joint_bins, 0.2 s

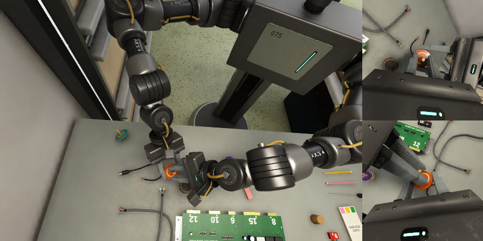R joints 103 41 -106 97 -44 2 91, 648 -191 135, 41 45 -79, 82 -56 11, 48. L joints 91 -8 -83 48 -57 10 -64, 653 -178 154, 17 -64 -75, -58 -68 45, 24. Torso joints 698. Camera 749 -168 724, -43 -11 -90, -42 90 9

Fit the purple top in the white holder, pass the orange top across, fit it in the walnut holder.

128 128 128 128 128 128 128 89 128 128 128 128 128 128 128 57 128
